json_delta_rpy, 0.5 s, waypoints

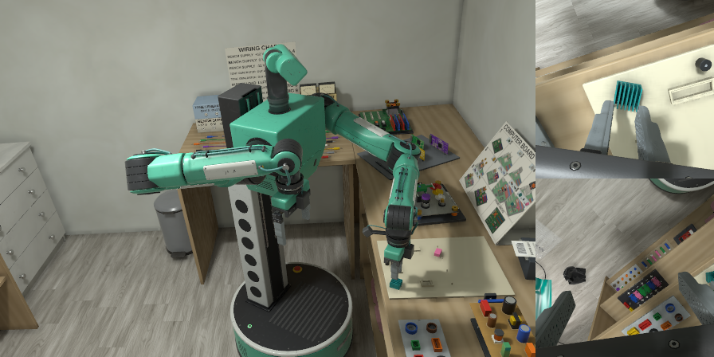R 383 -455 358, 0 0 -100, 0 100 0, 110. L 569 -196 69, 0 0 -100, -5 100 0, 24. Base. Camera 932 -1242 1085, -53 68 -51, 82 56 -11

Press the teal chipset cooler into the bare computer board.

{"right": {"position": {"x": -0.1, "y": -0.1, "z": 0.0}}, "left": {"position": {"x": -0.2, "y": 2.4, "z": -0.1}}}
